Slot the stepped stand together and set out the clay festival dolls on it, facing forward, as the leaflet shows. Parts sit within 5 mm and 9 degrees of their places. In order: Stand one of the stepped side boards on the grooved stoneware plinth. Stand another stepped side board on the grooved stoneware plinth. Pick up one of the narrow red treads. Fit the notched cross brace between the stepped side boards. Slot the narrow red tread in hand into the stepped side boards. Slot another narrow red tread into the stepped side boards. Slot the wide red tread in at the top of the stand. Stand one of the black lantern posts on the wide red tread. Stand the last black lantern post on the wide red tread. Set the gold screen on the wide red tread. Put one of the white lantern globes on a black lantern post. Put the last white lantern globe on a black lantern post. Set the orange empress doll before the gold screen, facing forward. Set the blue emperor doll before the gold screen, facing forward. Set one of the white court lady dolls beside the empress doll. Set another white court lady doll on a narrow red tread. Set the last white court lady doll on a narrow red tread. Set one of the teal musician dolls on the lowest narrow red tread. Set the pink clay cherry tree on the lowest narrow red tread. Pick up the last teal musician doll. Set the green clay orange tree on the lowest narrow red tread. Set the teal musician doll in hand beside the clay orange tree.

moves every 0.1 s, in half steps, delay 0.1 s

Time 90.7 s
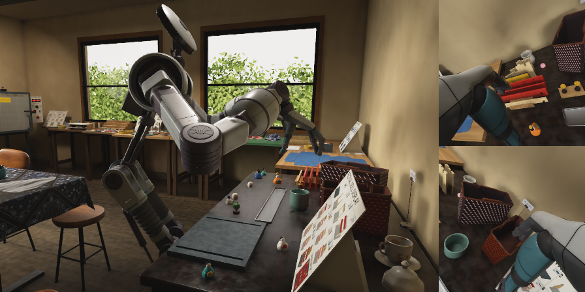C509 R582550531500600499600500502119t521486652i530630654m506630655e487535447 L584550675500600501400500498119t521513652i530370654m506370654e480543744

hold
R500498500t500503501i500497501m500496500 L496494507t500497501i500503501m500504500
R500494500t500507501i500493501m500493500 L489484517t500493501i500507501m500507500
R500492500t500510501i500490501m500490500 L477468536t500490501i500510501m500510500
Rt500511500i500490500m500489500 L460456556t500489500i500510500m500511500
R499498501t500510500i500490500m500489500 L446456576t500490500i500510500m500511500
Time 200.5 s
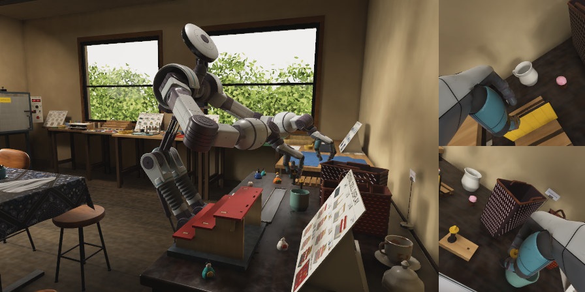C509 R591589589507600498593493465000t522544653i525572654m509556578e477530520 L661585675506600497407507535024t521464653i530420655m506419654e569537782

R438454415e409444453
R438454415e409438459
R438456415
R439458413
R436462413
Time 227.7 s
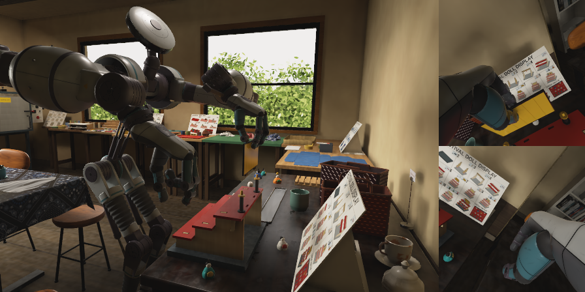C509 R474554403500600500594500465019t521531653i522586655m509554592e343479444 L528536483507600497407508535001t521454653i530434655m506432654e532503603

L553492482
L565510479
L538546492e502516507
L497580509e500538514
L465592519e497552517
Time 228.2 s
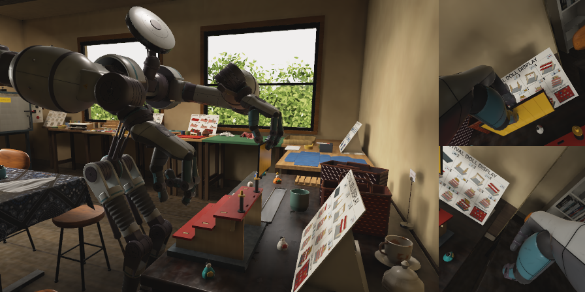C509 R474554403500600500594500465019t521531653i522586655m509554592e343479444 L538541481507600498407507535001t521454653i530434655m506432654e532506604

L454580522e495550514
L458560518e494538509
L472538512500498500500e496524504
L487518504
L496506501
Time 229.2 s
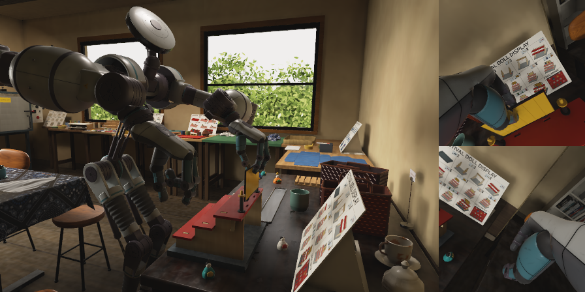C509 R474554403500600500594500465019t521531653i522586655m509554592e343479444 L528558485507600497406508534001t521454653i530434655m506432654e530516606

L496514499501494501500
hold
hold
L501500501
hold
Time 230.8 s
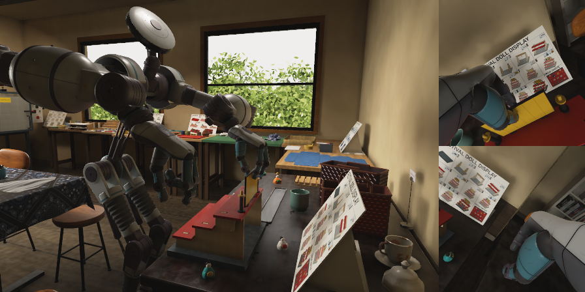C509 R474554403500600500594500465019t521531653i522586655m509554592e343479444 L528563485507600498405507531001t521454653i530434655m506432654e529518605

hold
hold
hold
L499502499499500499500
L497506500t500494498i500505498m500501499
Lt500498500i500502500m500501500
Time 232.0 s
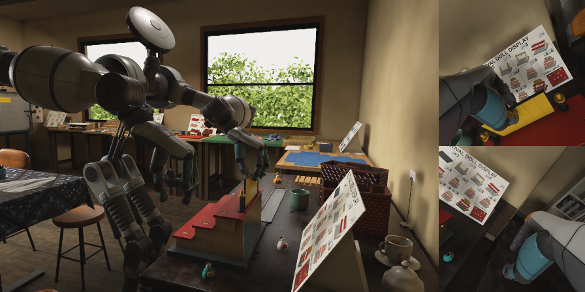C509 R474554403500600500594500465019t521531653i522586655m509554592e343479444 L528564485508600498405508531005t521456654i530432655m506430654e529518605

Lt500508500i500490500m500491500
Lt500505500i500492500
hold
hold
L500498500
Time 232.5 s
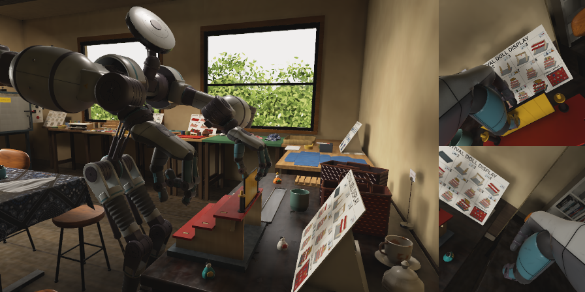C509 R474554403500600500594500465019t521531653i522586655m509554592e343479444 L528564485508600498405508531022t521463653i530421655m506421654e529519605

L500488500
L500474500
L500454500e507472498
L500440500e508464497
L500444500e507468496
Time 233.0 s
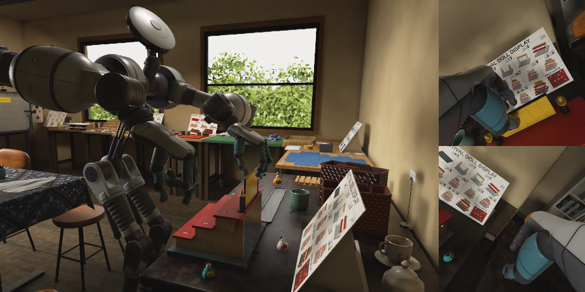C509 R474554403500600500594500465019t521531653i522586655m509554592e343478444 L528557485508600498405508531022t521463653i530421655m506421654e530514604

L499464501
L500482500
hold
hold
hold
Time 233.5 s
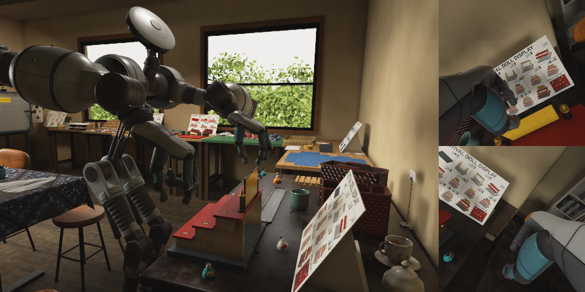C509 R474554403500600500594500465019t521531653i522586655m509554592e343479444 L528550485508600498405508531022t521463653i530421655m506421654e531511604

hold
Lt500505501i499492502m500504497
Lt500520503i497476503m501518483
Lt500534502i494461501m502525461
Lt500542497i493461496m502516452
Lt501532495i495474494m501504461
Lm501500479
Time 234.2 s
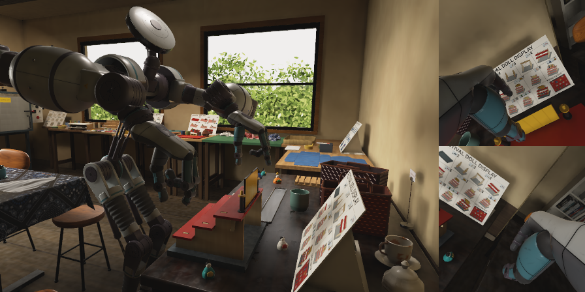C509 R474554403500600500594500465019t521531653i522586655m509554592e343479444 L528550485508600498405508531069t521502655i523379656m508445608e531511604

Lm500501491
Li499494498
hold
hold
hold
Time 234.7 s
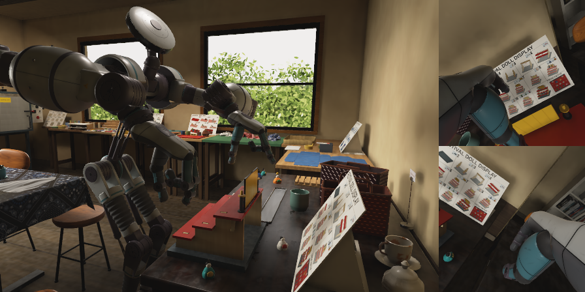C509 R474554403500600500594500465019t521531653i522586655m509554592e343479444 L528550485508600498405508531085t522514652i522373653m508445594e531511604

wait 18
L500498503t500497501i500501500
L500494514500502500500t500490502i500504501
L499488533t500487502i500506501
L498484562499506501500t500486501i500506500
L497486586499508501500t500489500i500506499e532498579
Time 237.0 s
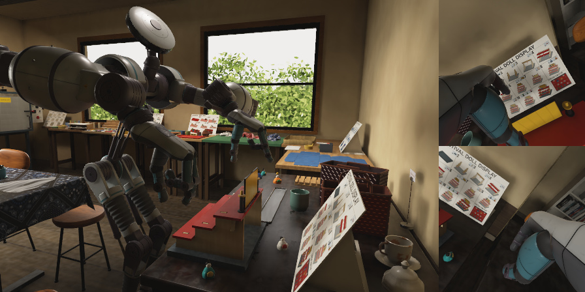C509 R474554402500600500594500465019t521531653i522586655m509554592e343478444 L528548491508600498406508533066t522501654i522384656m508445594e533512610

L497498603501510501500t499490499i499504498e534502597
L496512608501510501500t500490500e529512603
L496530608501510501500t500490500i500504499e522522607
L496538605501510501500t500489500i500507500e517522609
L496542602501510501500t499490500i500510500e510522610
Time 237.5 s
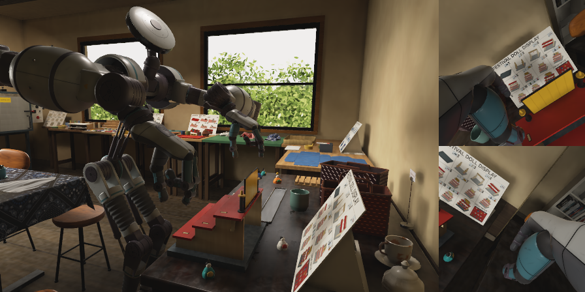C509 R474554403500600500594500465019t521531653i522586655m509554592e343478444 L526552518508600496409508542046t522485653i521391655m508445594e540515637

L496546602501510501500t500491500i500510500e505524610
L497548600503510503500t500499500i500510500e499522613
L497554600503510503500t500499500i500511500e493522613
L499552596501510501500t500498500i500505500e489516615
L496558596501510501500i501505500e482518616
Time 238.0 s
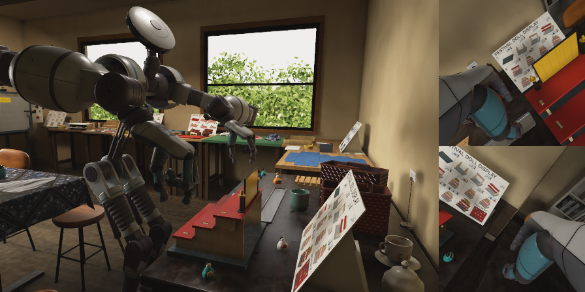C509 R474554403500600500594500465019t521531653i522586655m509554592e343479444 L525565544507600497414508550032t521478653i521407655m508446593e539521667

L496556593501510501500t500501500i500501500e476514616
L496558593500510503500t500498499i500506499m500500498e471510616
L496560593500510503500t500499500i500501500m500500499e465508617
L496562593500510500500t500498500i500502500e458506615
L497562592500510500500t500495500i500505500m500500498e454500611
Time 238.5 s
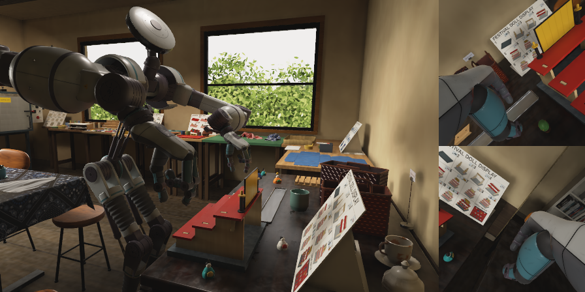C509 R474554403500600500594500465019t521531653i522586655m509554592e343478444 L523580569506600496419507558028t521476653i522409655m508446592e530523697

L496564591500510503500t500499500i500499500m500500501e451496608
L496568591500510503500i500498500e445496603
L497566589500510500500t500502500e444490599
L499568588500510500500e442488591
L497570586500508503500e442486586
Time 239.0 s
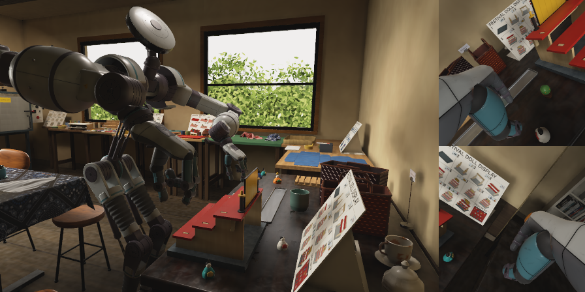C509 R474554403500600500594500465019t521531653i522586655m509554592e343479444 L522599594505600496425506566028t521475653i522409655m508446593e516522723

L496570582499508501500e443486576
L497566575500508500500
L498552557500508500500
L499534535
L499516516
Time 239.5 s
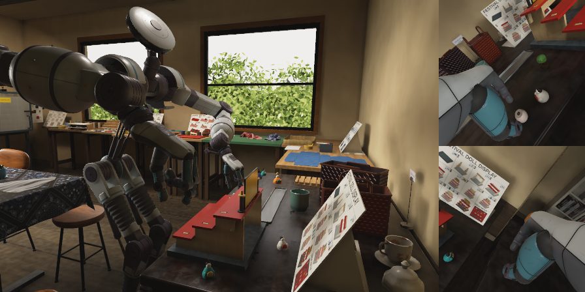C509 R474554403500600500594500465019t521531653i522586655m509554592e343479444 L520612609505600496429506570028t521475653i522409655m508446593e505519738

L500504506
hold
L500500500
L501502499
L504508493
L504516487t500498500i500502500
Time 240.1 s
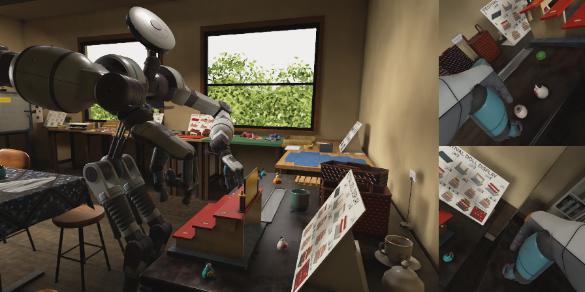C509 R474554403500600500594500465019t521531653i522586655m509554592e343479444 L521612609505600496428506570028t521475653i522409655m508446593e504519738

L505528483t500497500
L505536486t500494499i500506499m500500497
L503534491t500499500i500501500m501500500
L501526499t500497500i500503500m500500499
L499514499500502500500t500502501i500499501m500500502
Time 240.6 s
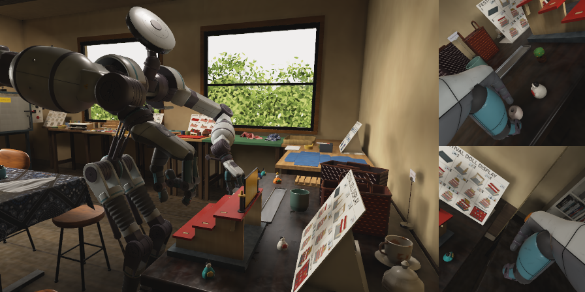C509 R474554403500600500594500465019t521531653i522586655m509554592e343479444 L522620606504600496428506569022t521471653i522412654m509446592e506525734

Li500499500
Lt500502500
Lt500498500i500503500
L501500501i500501500e504494499
L501502501t500494499i500505499m500500498
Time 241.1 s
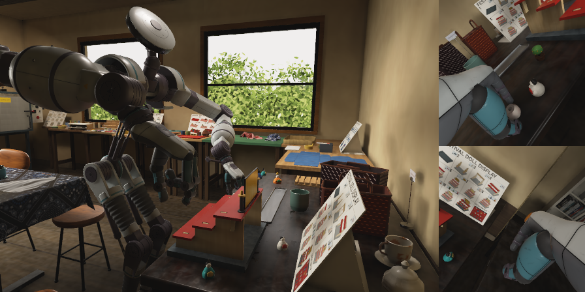C509 R474554403500600500594500465019t521531653i522586655m509554592e343479444 L522621606504600496429506570021t521471653i522413655m509446593e506524734

Lt500498500i500502500m499500500
Lt500498500i500502500m500500499
Lt500496499i500505499m500500498
Lt500499500i500502500m500500501
Lt500496500i500503500
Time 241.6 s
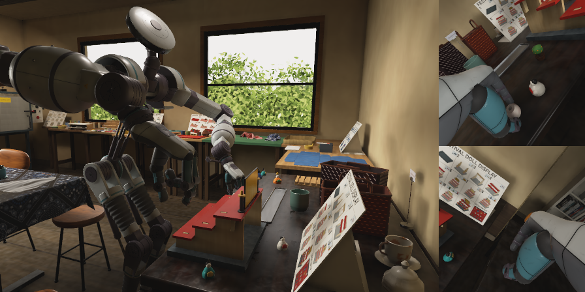C509 R474554403500600500594500465019t521531653i522586655m509554592e343479444 L522621606504600496429506570015t522467653i523417654m508446591e506524733

Lt500501501i500498501
Lt500497499i500503499m500500499
Lt500494499i501506499m500501496
Lt501493499i501507499
Lm500500496
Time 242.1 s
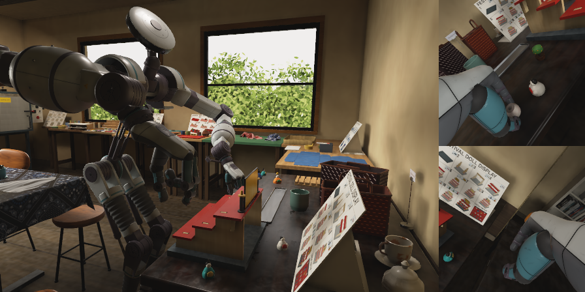C509 R474554403500600500594500465019t521531653i522586655m509554592e343479444 L522621606504600496429506570012t522465653i523419654m508447590e506524733

Lt500494499m500500496
Lt500493499i501506499m500500496
L499498499i501507499m500500496
L500488497m500500496
L501476490
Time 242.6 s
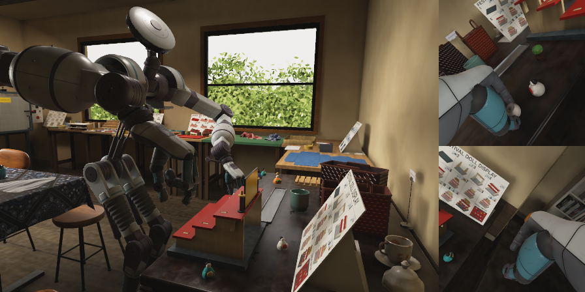C509 R474554403500600500594500465019t521531653i522586655m509554592e343479444 L522620606504600496429506570012t521464653i523419655m508446584e506524734

L505454472m500500496
L508436449
L510424435e543490453
L512422428t501493498m500498499e550488443
L510422423e551490436
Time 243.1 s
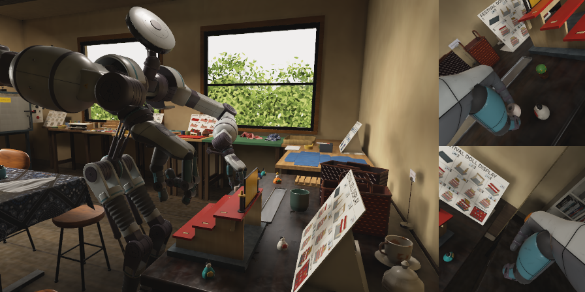C509 R474554403500600500594500465019t521531653i522586655m509554592e343479444 L524604593504600496429506570012t522464653i523419655m509446579e514522725

L509424422e550492431
L510424421e551490427
L511426419e550486423
L513428418e548484419
L513428415e545482416
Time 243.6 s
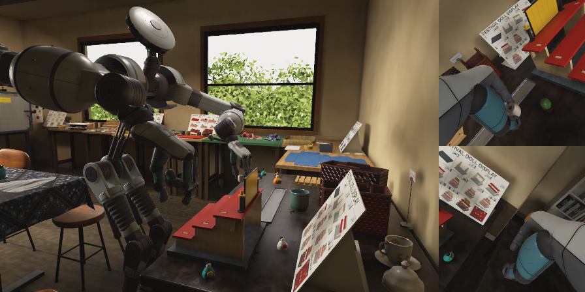C509 R474554403500600500594500465019t521531653i522586655m509554592e343478444 L528583570504600496429506570012t522464653i523419655m509444579e528519706

L510432415e544482412
L511434414e540478410
L513436412e537478407
L514436411e532476406
L513444409e528478405
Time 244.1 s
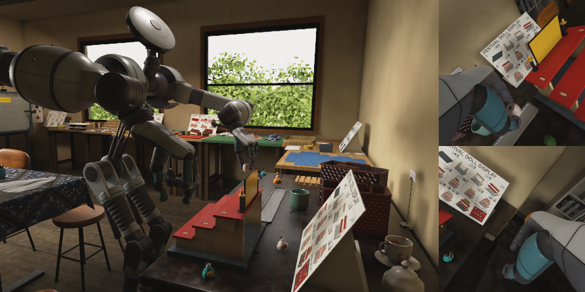C509 R474554403500600500594500465019t521531653i522586655m509554592e343479444 L531568550504600496429506570012t522464653i523419655m509444579e538513683

L513444406e522476402
L511454402e517480399
L513462401e511484399
L514484399e505494402
L513504406e500504411
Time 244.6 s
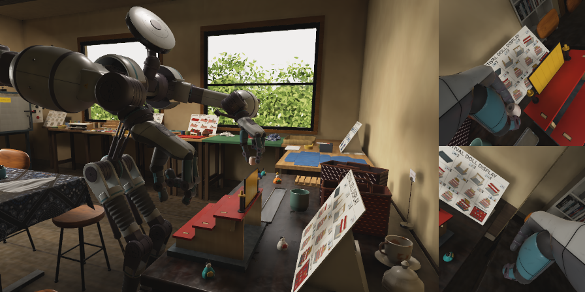C509 R474554403500600500594500465019t521531653i522586655m509554592e343479444 L535558522504600496429505570012t522464653i523419655m509444579e543508657

L510514429e496508432
L508512455
L503508480
L501504496
hold
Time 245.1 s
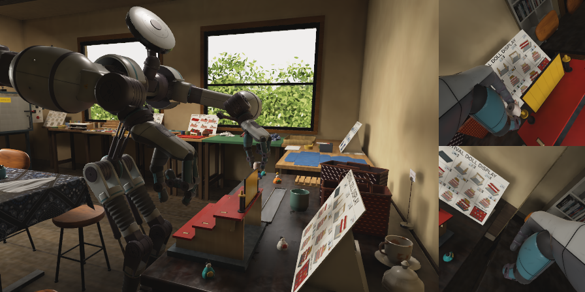C509 R474554403500600500594500465019t521531653i522586655m509554592e343479444 L537560513504600496429506570012t522464653i523419655m509444579e542510647

hold
L498508493497500500500
L496516487496500499500
L496518487496500499500
L497512492
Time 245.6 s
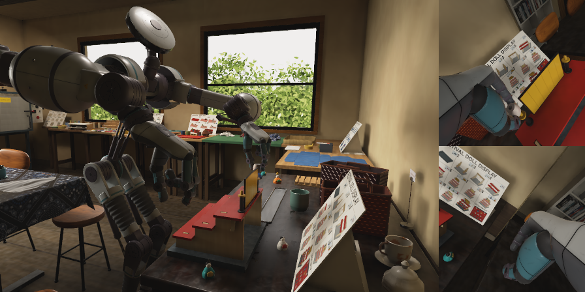C509 R474554403500600500594500465019t521531653i522586655m509554592e343479444 L536563511505600494429508570012t522464653i523419655m509444579e542512646

L500508497497500500500
L500508500
L500512500
L500514500
L500516500
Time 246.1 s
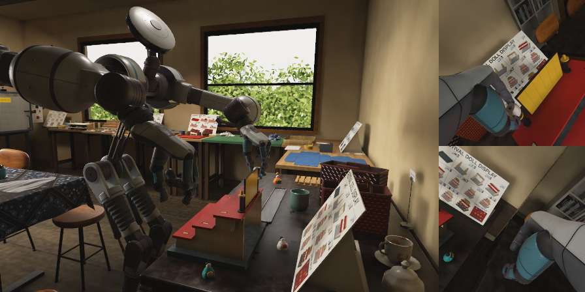C509 R474554403500600500594500465019t521531653i522586655m509554592e343479444 L536565511505600493429508570012t522464653i523419655m509444579e541515646

L500512500t500495499i500505498
L500508500t500498500i500502500
Lt500501500i500499500
hold
Lt500501500i500499500
Lt500501500i500499500
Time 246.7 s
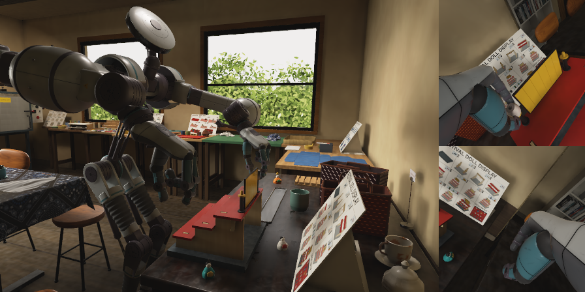C509 R474554403500600500594500465019t521531653i522586655m509554592e343479444 L536567511505600493429509570015t522466653i523417655m509444579e541516646

Lt500503500i500497500
Lt500506500i499495500m500501504
Lt500505500m500501508
Lm500502509
Lm500500508
Li500501499m500500506
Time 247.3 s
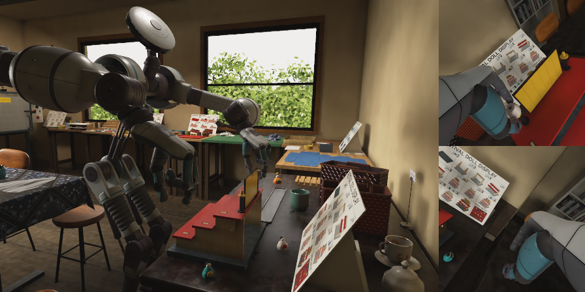C509 R474554403500600500594500465019t521531653i522586655m509554592e343479444 L536567511505600493429509570022t521471653i522411655m509446589e541516646

Lm500500503
Lm500500502
hold
Lm500499501
hold
L500498500t500502500i500498500
L500484500e504484496
L504466504t500502500e507474501
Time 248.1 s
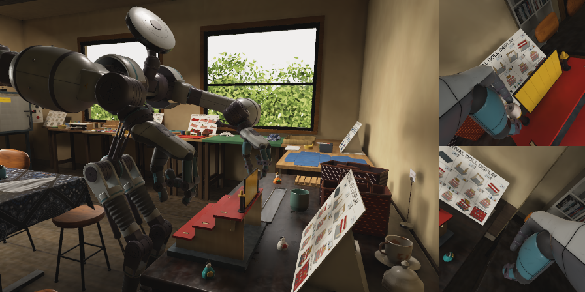C509 R474554403500600500594500465019t521531653i522586655m509554592e343479444 L536566511505600493429509570024t521473653i522411654m509446593e541515646

L519452527t500503500i499498500e509468528
L533452557t500502500e509468559
L545466586e506474589
L546486603501500501500e500486603
L540502608e495492612
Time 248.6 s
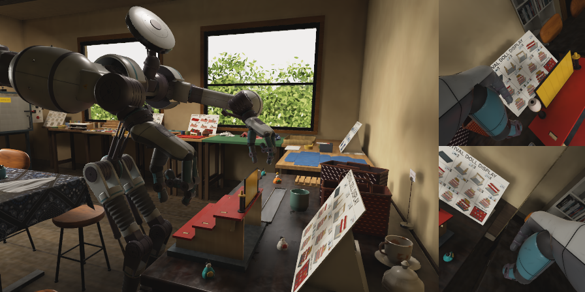C509 R474554403500600500594500465019t521531653i522586655m509554592e343478444 L545557530505600493429509570027t521475653i522409654m509445593e542508663

L531512608e488498613
L527520607e479500613
L526524608e474500611
L522530610e468500608
L519534610e462502605
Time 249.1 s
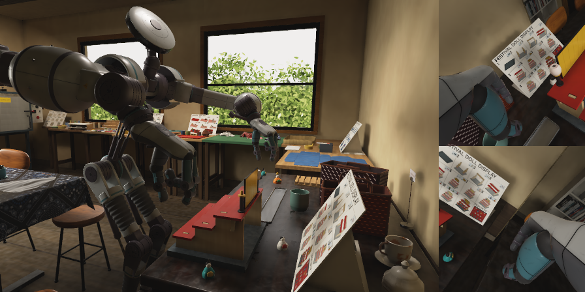C509 R474554403500600500594500465019t521531653i522586655m509554592e343479444 L551562555505600493429508570027t521475653i522409654m509445593e536508693

L516536607501500501500e458498604
L513540607e454498603
L513540607e449496598
L510542607e444494596
L509542606e441488593
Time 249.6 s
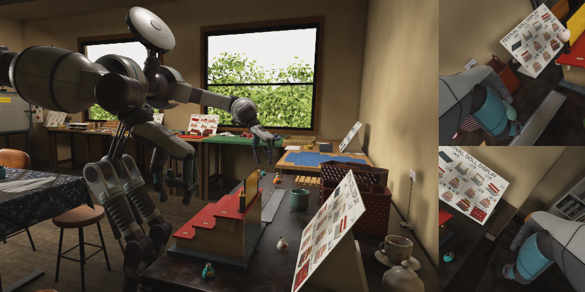C509 R474554403500600500594500465019t521531653i522586655m509554592e343479444 L554572583505600494429508570027t521475653i522409654m509445593e523507720

L506544606501500501500
L506548606
L505548605
L502548605
L499548605
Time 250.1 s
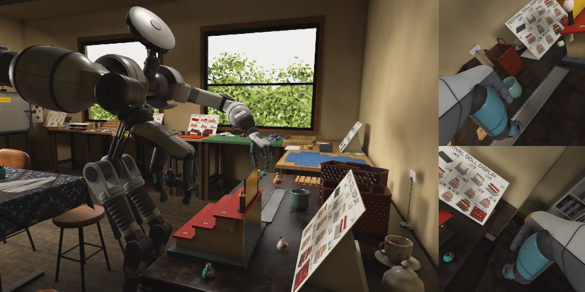C509 R474554403500600500594500465019t521531653i522586655m509554592e343478444 L554585614504600494429507570027t521475653i522409654m509445593e506504741

L499550605
L497552603503498500500
L496554602
L492554601
L487554599
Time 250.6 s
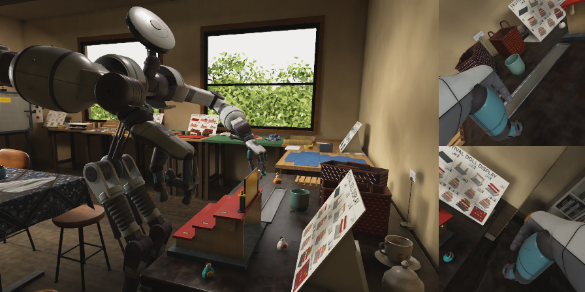C509 R474554403500600500594500465019t521531653i522586655m509554592e343478444 L553597638505600495429507570027t521475653i522409654m509445593e489499755

L485554599
L482556596
L476554588
L478542568
L485528544
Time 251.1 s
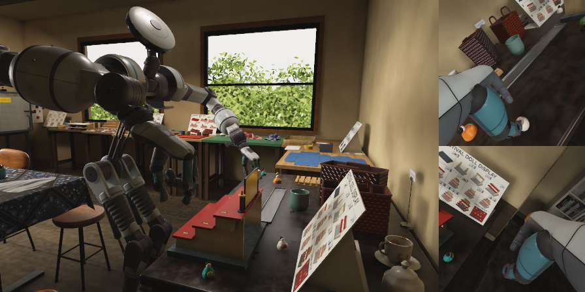C509 R474554403500600500594500465019t521531653i522586655m509554592e343478444 L547611662505600495429507570027t521475653i522409654m509445593e477494762

L495514520
hold
L500500500
hold
L499500499
L501506493
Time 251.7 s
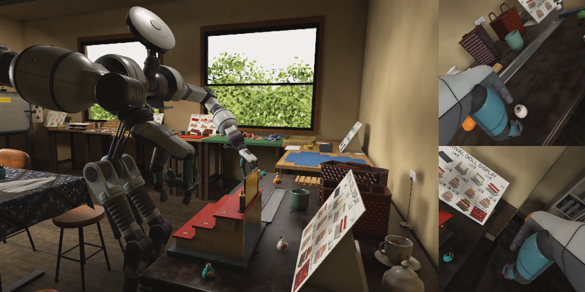C509 R474554403500600500594500465019t521531653i522586655m509554592e343478444 L546612663505600495428506570027t521475653i522409654m509445593e476493762

L504516487t500498500i500501500
L507528484t500497500
L505534483t501494499i501505499m500500497
L503532489t500499500i500501500m500501500e522516485
L500526497t500498500i500502500m500501500
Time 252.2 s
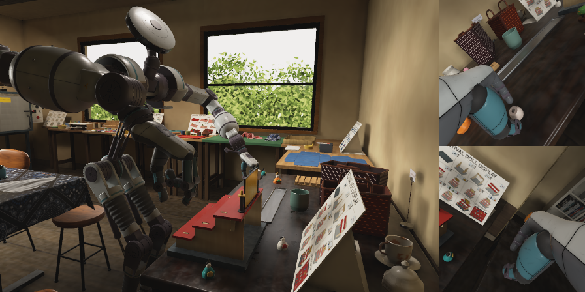C509 R474554403500600500594500465019t521531653i522586655m509554592e343478444 L547619660504600495428506570022t522471653i522412654m509446592e481498760

L500512500t500502501i500498501m500500502
L497508503
hold
Lt500497500i500502500
Lt500496500i500505500
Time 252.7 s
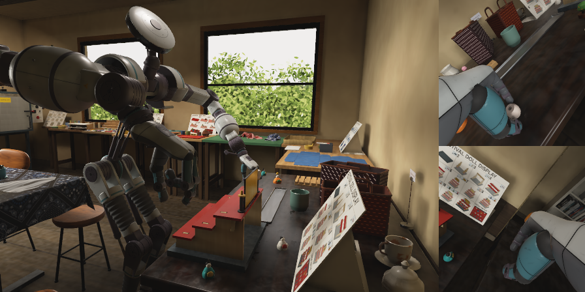C509 R474554403500600500594500465019t521531653i522586655m509554592e343478444 L547621660504600495428506570024t521472654i523411655m509446593e482498759

Lt500495499i500504499m500500499
Lt500498500i500501500m499500500
Lt500497500i500503500m499500500
L500502500t500496500m500500501
Lt499495500i500505500
Lt500495500i501505500
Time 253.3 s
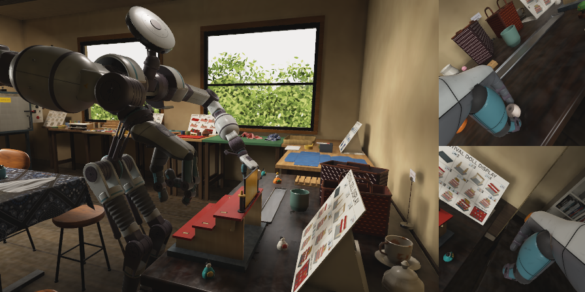C509 R474554403500600500594500465019t521531653i522586655m509554592e343478444 L547621660504600495428506570014t522466653i523416655m508446593e482499759

Lt500499500i500501500
Lt500496499i500504499m500500498
Lt501493498i501507498m500501496
hold
Lt500492498i501508498m500500496
Lm500500496
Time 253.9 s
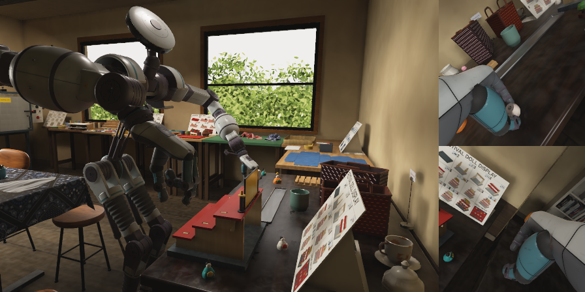C509 R474554403500600500594500465019t521531653i522586655m509554592e343478444 L547621660504600495428506570012t522464653i523418655m509447590e482499759

Lm500500496
L499498499t501492498m500500496
L497488494
L490474487m500500496
L473460465
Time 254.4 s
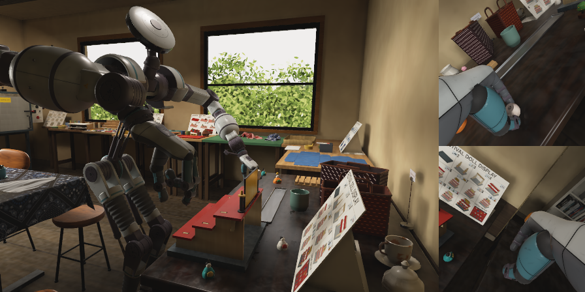C509 R474554403500600500594500465019t521531653i522586655m509554592e343478444 L547618659505600495428506570012t522464653i523418655m509446583e482498759

L457450441m500500496
L452442423
L455438414m500499498
L457438409
L460440409
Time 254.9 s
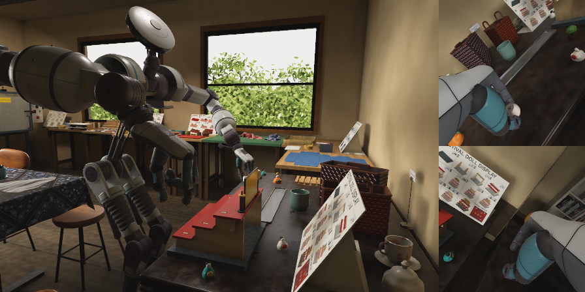C509 R474554403500600500594500465019t521531653i522586655m509554592e343478444 L537605642505600496428507569012t522464653i523418655m509446579e484499758

L465440407e546522467
L466442406e556522459
L469440403
L469442403
L472444403
